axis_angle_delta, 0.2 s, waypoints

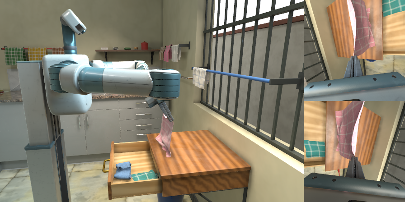R 562 -115 1038, 50 -1 -86, 86 0 50, 2. L 562 113 1049, 50 0 -87, -87 0 -50, 2. Base. Camera 303 -1086 1372, 16 96 -23, 99 -16 -1

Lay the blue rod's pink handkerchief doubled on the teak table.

right position: 1.8 0.0 -1.6; rotation: 0.66 -0.74 0.09 0.1; gripper: 0.0
left position: 1.8 0.0 -1.5; rotation: -0.76 -0.12 -0.64 0.1; gripper: 0.0
base: 0.0 0.0 0.0
